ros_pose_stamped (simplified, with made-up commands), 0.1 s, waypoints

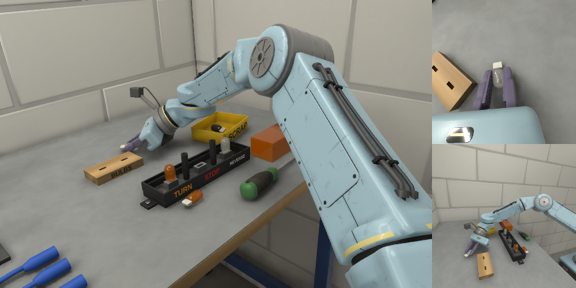R 765 -180 15, 61 59 -53, 70 -72 0, 18. Camera 87 220 352, 64 -65 -42, -73 -69 -5
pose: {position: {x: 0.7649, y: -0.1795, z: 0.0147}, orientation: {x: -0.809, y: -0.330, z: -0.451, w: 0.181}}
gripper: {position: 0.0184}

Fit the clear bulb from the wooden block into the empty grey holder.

pose: {position: {x: 0.7635, y: -0.1790, z: 0.0227}, orientation: {x: -0.810, y: -0.329, z: -0.450, w: 0.181}}
gripper: {position: 0.0096}
